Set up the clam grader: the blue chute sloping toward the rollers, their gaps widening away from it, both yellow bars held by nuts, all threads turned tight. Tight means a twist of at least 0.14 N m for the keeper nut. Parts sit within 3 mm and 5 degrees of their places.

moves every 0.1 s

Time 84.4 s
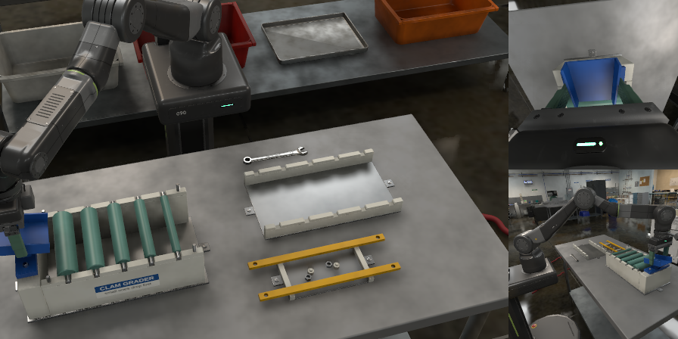C545 R388753452499600500472500596084e432673531

hold
hold
hold
R501501501500500500511
hold
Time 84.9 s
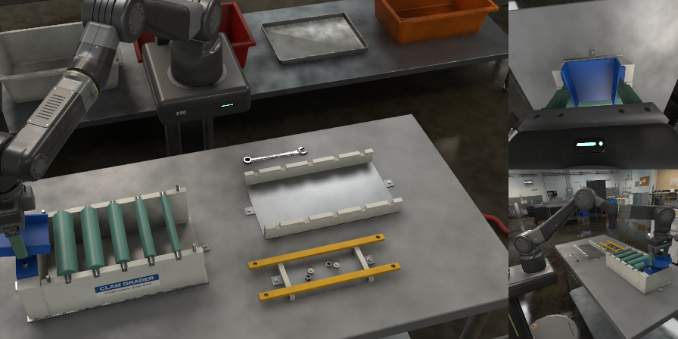C545 R388754452499600500472500596084e432673531

hold
hold
R501497502
R501489502
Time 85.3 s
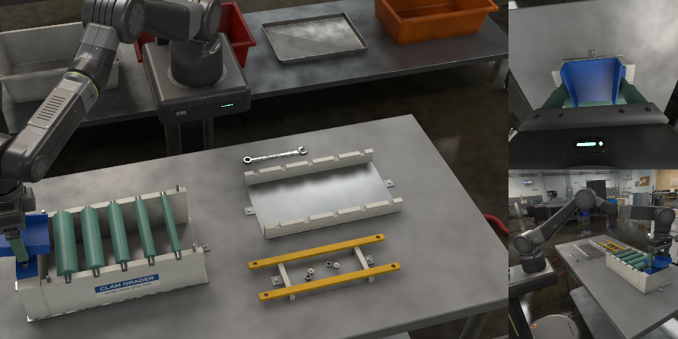C545 R388754452499600500472500596095e432673531

R502480501
R505471502
R511468503
R525473505
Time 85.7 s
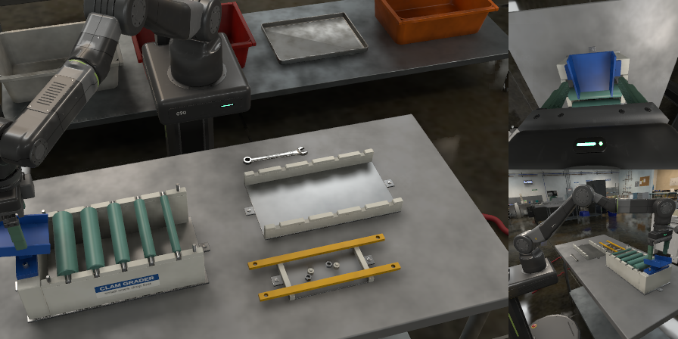C545 R389746453499600500472500596095e434669533

R539483506
R553492508
R561498509
R564502510
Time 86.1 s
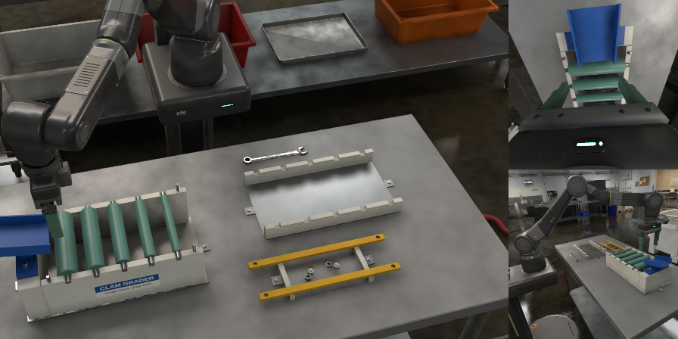C545 R410740456499600500472500596095e445657539

R564505510
R564506510
R564506509500500499500
R564506509
